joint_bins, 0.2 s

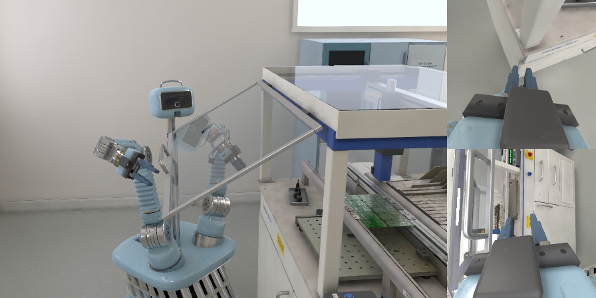R joints 55 -28 0 84 54 73 -1, 335 -452 995, 95 9 -29, -22 -46 -86, 37. L joints -23 -16 37 108 -44 87 69, 305 111 859, 69 19 -70, 26 -97 0, 16. Torso joints 158. Camera 1428 -1399 1506, -61 74 -28, 77 63 0

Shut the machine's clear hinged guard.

138 136 131 102 123 129 164 99 128 128 128 128 128 128 128 42 128
